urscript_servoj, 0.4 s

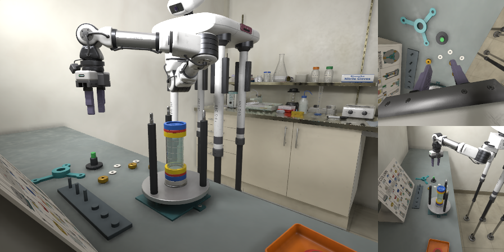R joints -62 106 82 105 72 93 18, 713 58 209, 1 0 -100, -89 -45 -1, 44. Torso joints 677. Base. Camera 1073 735 302, -76 -62 -20, -63 78 0
servoj([-1.0783, 1.8579, 1.4390, 1.8326, 1.2645, 1.6155, 0.3225])
rq_move(154)
set_torso([0.677])
set_base([0.000, 0.000, 0.0000])

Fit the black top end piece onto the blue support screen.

servoj([-0.9994, 1.7474, 1.6096, 1.8937, 1.4199, 1.4712, 0.2201])
